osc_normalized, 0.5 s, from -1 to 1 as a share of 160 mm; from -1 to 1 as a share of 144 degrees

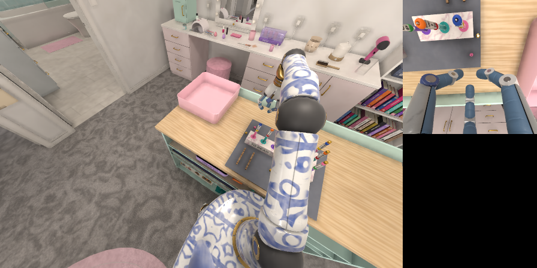R 620 184 203, 2 -1 -100, 57 82 0, 28, tips 0 -22 146, 19 11 146, -19 11 146. Base. Camera 0 191 715, 47 31 -83, 55 -83 0

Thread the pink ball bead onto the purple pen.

[0.031, 0.028, -0.620, -0.002, 0.005, -0.017, 0.60, 0.000, 0.000, 0.000, 0.000, 0.000, 0.000, 0.000, 0.000, 0.000, 0.000, 0.000, 0.000]
